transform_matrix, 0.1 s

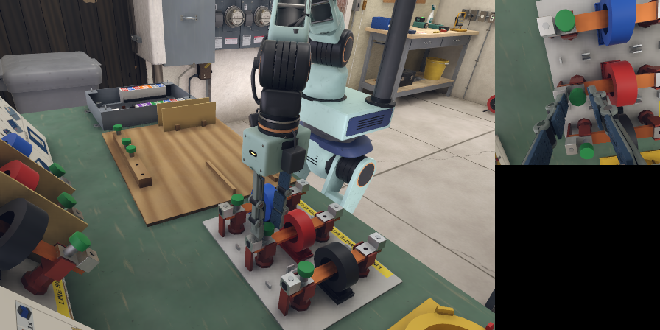R 499 352 106, 0 0 -100, -100 -8 0, 36. Base. Camera 816 727 491, -50 -72 -48, -83 55 5
matrix: 0.080 -0.997 0.003 0.499 -0.997 -0.081 -0.002 0.352 0.002 -0.003 -1.000 0.106; gripper: 0.036
base: 0.000 0.000 0.000

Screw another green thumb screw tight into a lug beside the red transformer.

matrix: 0.554 -0.833 0.003 0.499 -0.833 -0.554 -0.001 0.352 0.002 -0.003 -1.000 0.106
